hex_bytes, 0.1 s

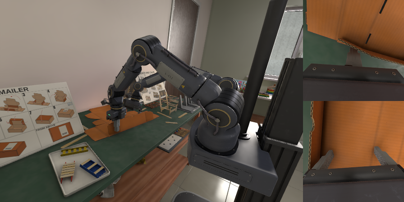R -111 443 963, -18 93 -32, -87 0 49, 109. L -161 427 762, 2 100 0, 48 -1 88, 0. Base. Camera 461, 3 30 95, 100 -9 0

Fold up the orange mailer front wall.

8097F67FB8008008000008DB7677DD800800800FED7FB801804
